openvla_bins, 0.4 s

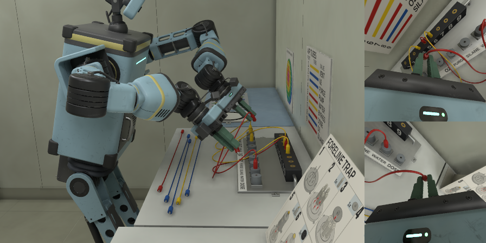R 148 69 1230, 74 67 3, 44 -45 -78, 12. L 245 -21 1518, 75 66 7, -62 74 -26, 12. Base. Camera 570, -5 -96 -26

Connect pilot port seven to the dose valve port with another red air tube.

138 113 161 204 112 144 1 165 146 66 69 138 178 1 128 128 128
